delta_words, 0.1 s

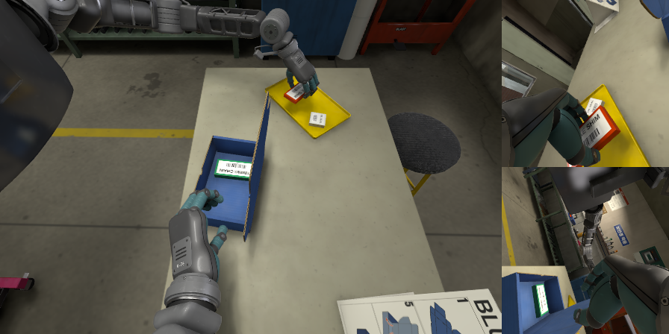R -72 411 130, 33 74 59, -50 -39 78, 34, tips 15 22 124, 20 71 125, 4 72 125, -12 72 121. L 161 580 640, 19 97 18, -69 0 72, 48, tips 16 -11 124, 21 -75 125, 4 -74 126, -12 -70 122. Base. Camera 667, -2 87 50, 100 2 0

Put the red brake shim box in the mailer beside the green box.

R right 0 close 1t500499500i500500500m500500500r500500500 L left 34 up 16 near 21 cw 12 close 15t500481498i500510498m500507499r500503499 B500500500
